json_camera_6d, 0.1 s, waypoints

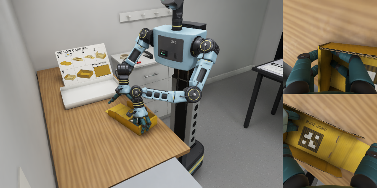R -103 70 1220, 1 97 26, -93 -9 37, 112, tips 19 -95 113, 19 95 113, -19 95 113, -19 -95 112. L 9 202 1114, 17 98 14, -67 1 74, 3, tips 19 8 128, 19 -12 130, -19 -11 130, -19 8 127. Base. Camera 753, -4 -86 -50
{"right": {"position": [-0.103, 0.070, 1.220], "rotation": [-0.379, 0.246, -0.892, -0.925, -0.091, 0.368], "gripper": 0.112, "thumb": [0.019, -0.095, 0.113], "index": [0.019, 0.095, 0.113], "middle": [-0.019, 0.095, 0.113], "ring": [-0.019, -0.095, 0.112]}, "left": {"position": [0.009, 0.202, 1.114], "rotation": [-0.723, 0.221, -0.655, -0.670, 0.010, 0.743], "gripper": 0.003, "thumb": [0.019, 0.008, 0.128], "index": [0.019, -0.012, 0.130], "middle": [-0.019, -0.011, 0.130], "ring": [-0.019, 0.008, 0.127]}, "base": [0.000, 0.000, 0.000]}

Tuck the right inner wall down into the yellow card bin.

{"right": {"position": [-0.101, 0.077, 1.223], "rotation": [-0.528, 0.198, -0.825, -0.846, -0.204, 0.493], "gripper": 0.112, "thumb": [0.019, -0.095, 0.113], "index": [0.019, 0.095, 0.113], "middle": [-0.019, 0.095, 0.113], "ring": [-0.019, -0.096, 0.112]}, "left": {"position": [0.010, 0.203, 1.115], "rotation": [-0.726, 0.216, -0.653, -0.668, 0.002, 0.744], "gripper": 0.000, "thumb": [0.019, -0.002, 0.123], "index": [0.019, 0.018, 0.109], "middle": [-0.019, 0.017, 0.111], "ring": [-0.019, -0.007, 0.122]}, "base": [0.000, 0.000, -0.001]}
